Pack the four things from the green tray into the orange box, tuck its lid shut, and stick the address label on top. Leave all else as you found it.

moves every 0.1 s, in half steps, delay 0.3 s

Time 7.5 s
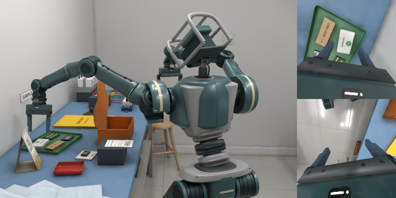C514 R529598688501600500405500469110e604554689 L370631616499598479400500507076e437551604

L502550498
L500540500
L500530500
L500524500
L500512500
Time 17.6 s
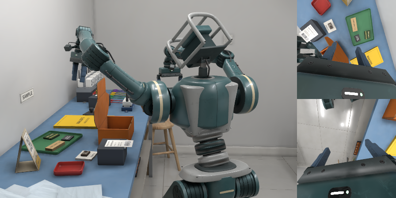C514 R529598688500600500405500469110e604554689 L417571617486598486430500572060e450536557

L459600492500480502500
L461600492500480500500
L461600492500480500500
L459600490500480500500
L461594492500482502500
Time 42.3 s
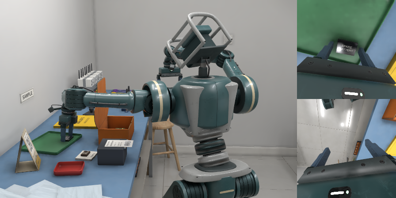C514 R529598688501600500405500469110e604554689 L397646636488599502518500598078e428577565

hold
hold
hold
hold
hold
L500500500500500500496
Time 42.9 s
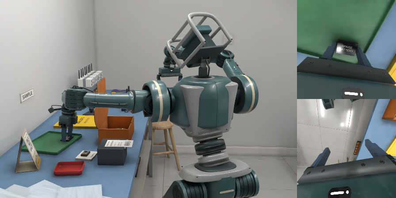C514 R529598688501600500405500469110e604554689 L397646636488599502518500598059e428578565

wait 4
R507500509498506502497 L500484500500500500505
R514500521494512503500 L500464500
R521500532492520503495 L504436502
R526502542490526505500 L510414501
R531502547489530507495 L518398500500498500500
R535500551487534507500 L526394502
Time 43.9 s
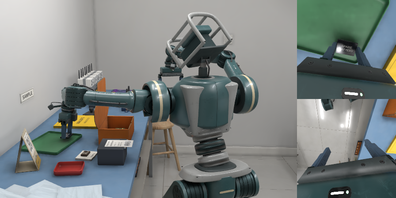C514 R531598691499600497403498475103e606555690 L397641636488599502518500598059e428575565

R533500551487534507495 L530394501500498500500
R531500551487534507500 L532396501
R531502551486534505495 L532396503
R533500551486536505500 L534396503500498500500
R531500549489536507495 L532396503
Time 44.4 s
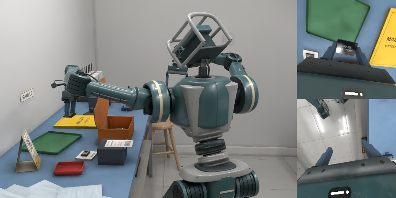C514 R540599705490599487401491506092e615559692 L404612636488599502516500599059e432562563

R531500547489534507500 L532396503500498498500
R529500549487534507495 L539398504500498498500
R529500549487534507500 L545404508500498500500
R531500549487534507495e516504498 L564418514500498500500
R531500551487534507500 L580436520500496500500
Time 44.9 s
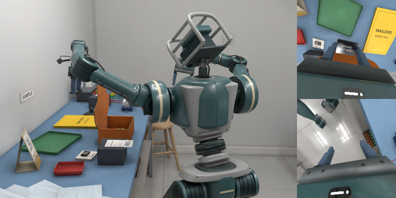C514 R548599718478595480409488540078e623563692 L413583636488599502515500599059e438547565

R529498551489534507495 L593462525
R529500551488534505500 L601484529500498500500
R529500553486536505495 L606496532500496498500
R531500553487534507500 L604502532500496498500
R531500555489534507495 L602514532e515480529
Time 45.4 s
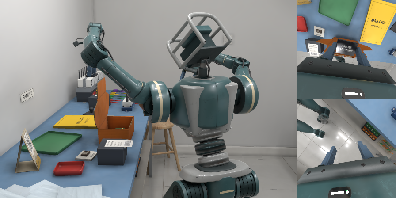C514 R556599733465591477428489569067e626566692 L434566641487599502513500599059e448534569

R531500553489534507500 L593530529500498498500e499494532
R529500551489532507495 L562564520500496498500e479514528
R527500548488528505500 L533592513e462532520
R520500538492522503495 L509606505502498498500
R515500527496514502500 L496610500
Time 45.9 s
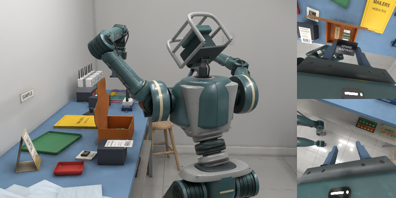C514 R565598748452585480455496589053e625568693 L461570650487599500510501600059e454527577

R509500513498508502495 L494610499
L494610499
R500500500500500500495 L494604499500498500500
L494594499
R500500500500500498495 L496570500
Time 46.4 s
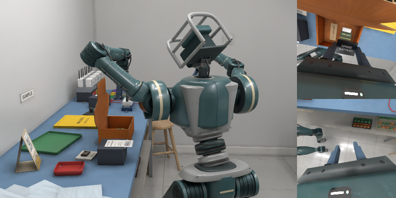C514 R569598755446583483469500595042e620569694 L462600651488599501508500600059e445535581

L496544500
L498518498
L500504498
hold
hold
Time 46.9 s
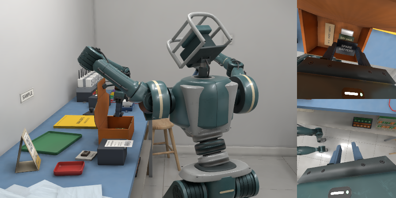C514 R569598755447583483469500595032e620569694 L461620651488599500507500600059e441540586

R500500500500500502497 L500514502
L500532500
R500500500500500500500 L500556500
L500572498
L500564498
L500546500
